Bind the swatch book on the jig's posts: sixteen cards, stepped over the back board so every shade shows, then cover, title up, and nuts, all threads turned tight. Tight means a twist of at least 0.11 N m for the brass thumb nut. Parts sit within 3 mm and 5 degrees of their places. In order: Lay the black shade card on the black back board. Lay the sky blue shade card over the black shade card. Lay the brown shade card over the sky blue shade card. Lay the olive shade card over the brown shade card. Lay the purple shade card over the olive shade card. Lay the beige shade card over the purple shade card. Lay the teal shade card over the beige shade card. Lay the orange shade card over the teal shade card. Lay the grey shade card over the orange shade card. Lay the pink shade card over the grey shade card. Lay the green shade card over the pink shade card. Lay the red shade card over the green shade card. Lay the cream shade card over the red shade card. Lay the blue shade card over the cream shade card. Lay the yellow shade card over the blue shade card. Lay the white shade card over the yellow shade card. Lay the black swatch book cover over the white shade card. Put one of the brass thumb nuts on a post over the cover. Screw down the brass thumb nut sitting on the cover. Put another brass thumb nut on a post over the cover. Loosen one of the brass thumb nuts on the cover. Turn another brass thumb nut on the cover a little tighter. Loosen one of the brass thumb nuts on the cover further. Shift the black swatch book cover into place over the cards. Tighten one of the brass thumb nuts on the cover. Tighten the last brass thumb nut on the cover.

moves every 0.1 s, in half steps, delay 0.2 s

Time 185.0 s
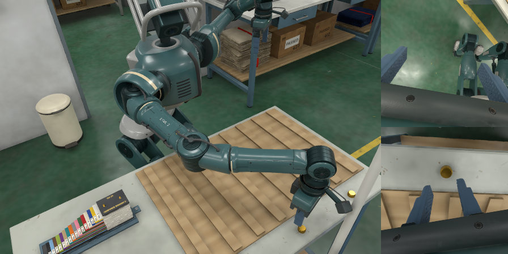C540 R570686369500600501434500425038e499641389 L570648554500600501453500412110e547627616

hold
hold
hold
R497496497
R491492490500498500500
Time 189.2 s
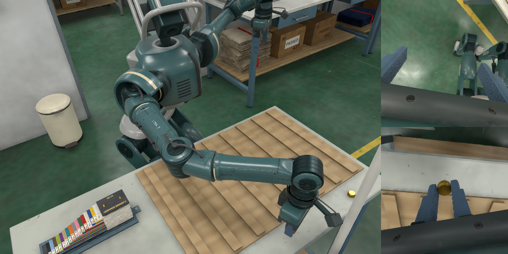C540 R557676358500600500436500423021e487638382 L570648554500600501453500412110e547627616

R389450524502506501500e383486464
R376476529502506501500
R370492528502506501500
R370496528504504502500
R370500528504504502500
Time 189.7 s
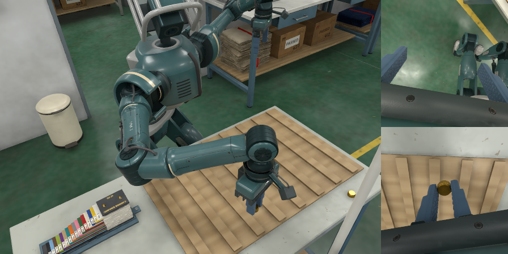C540 R528664364501600499432500427021e457635373 L570648554500600501453500412110e547627616

R370500528502506501500
R370500528501506503500
R370500528501506503500
R370500528502506501500
R370500528502506501500
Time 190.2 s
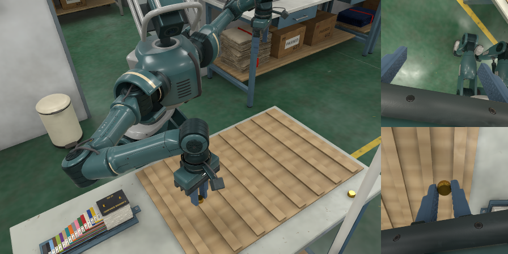C540 R493664371500600499428500430021e423637378 L570648554500600501453500412110e547627616

R370500528502504501500
R374500528502504501500e387486594
R385500524502504501500e397462606
R399498521501504503500e416446607
R416500518499504502500e439448600
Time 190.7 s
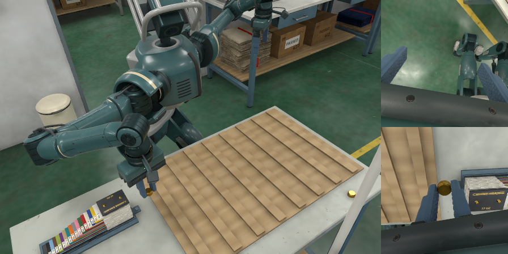C540 R460665378501600500425501433021e392634401 L570648554500600501453500412110e547627616

R433502514e455470583
R452504510500502500500e474490554
R469506506
R486504503
R496502500
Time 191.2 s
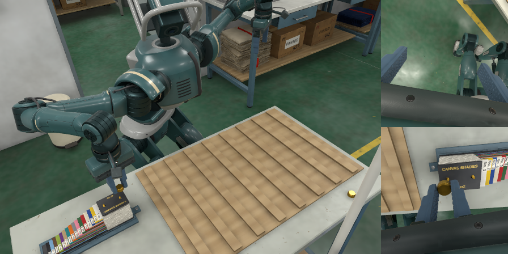C540 R444666382500600500424500435021e381627420 L570648554500600501453500412110e547627616

hold
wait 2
R500504500
R500510500
R499512502
R499510502
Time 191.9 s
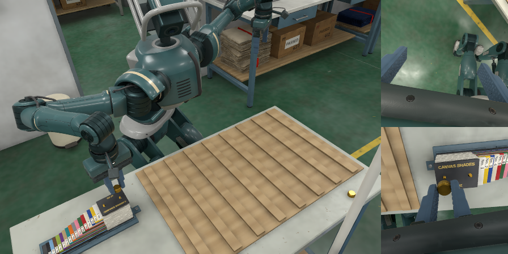C540 R444667382500600500424500435021e381628421 L570648554500600501453500412110e547627616

R497510501
R500512500
R500512500
R500512500
R500512500
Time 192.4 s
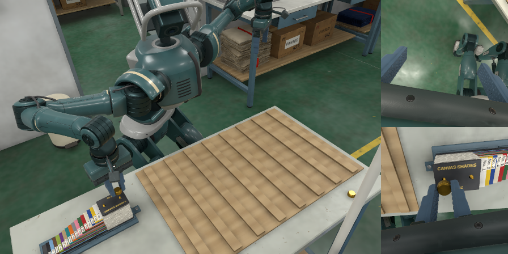C540 R443670382500600500424500435021e380628421 L570648554500600501453500412110e547627616

R500510500
R500510500
R500512500
R500510500
R500506500
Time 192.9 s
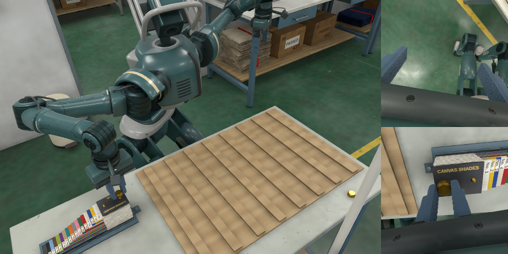C540 R443673382500600500424500435021e380628422 L570648554500600501453500412110e547627616

R500504500
R500504500
R500504500
R500506500
R498506499
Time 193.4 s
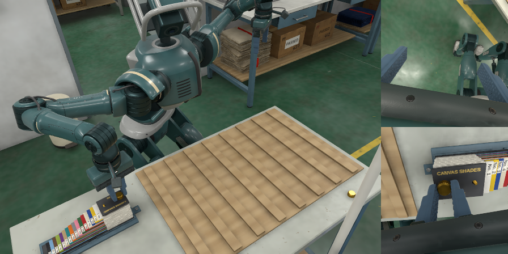C540 R443675382500600500424500435021e380628422 L570648554500600501453500412110e547627616

R498506499
R500504500
hold
hold
R500504500500548500500
R500504500500598500500
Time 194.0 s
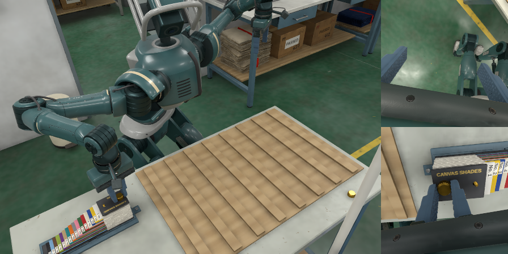C540 R443676382500600500424500435021e380628422 L570648554500600501453500412110e547627616

R500504500498618499500e502480505
R500504500498620499500
R500504500498620499500
R500504500500620500500e502478505
R500502500498620499500
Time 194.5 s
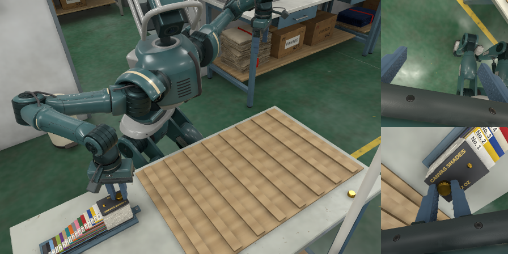C540 R444676382500600500402500518021e381622423 L570648554500600501453500412110e547627616

R500502500498622499500
R501502498498620499500
R501502498499620497500e506474507
R499502497498620499500
R499502497498622499500
